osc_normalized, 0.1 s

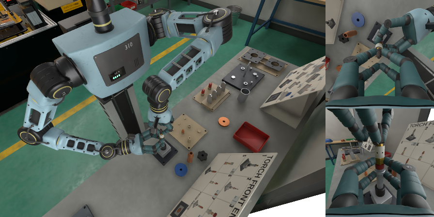R 356 -49 139, 53 85 0, 85 -53 0, 10, tips 19 -13 130, 19 13 131, -19 14 131, -19 -13 131. L 347 -31 206, 0 0 -100, -84 -54 0, 7, tips 18 10 131, 19 -13 131, -19 -5 128, -19 6 128. Base. Camera 621 -243 782, -47 39 -79, 70 72 -6

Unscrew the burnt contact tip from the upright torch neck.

[0.000, 0.000, 0.000, 0.000, 0.000, 0.000, 1.00, 0.000, 0.000, 0.000, 0.000, 0.000, 0.000, 0.000, 0.000, 0.000, 0.000, 0.000, 0.000, -0.009, -0.023, 0.000, 0.002, 0.000, 0.349, 1.00, 0.000, 0.000, 0.000, 0.000, 0.000, 0.000, 0.000, 0.000, 0.000, 0.000, 0.000, 0.000, 0.000, 0.000, 0.000]
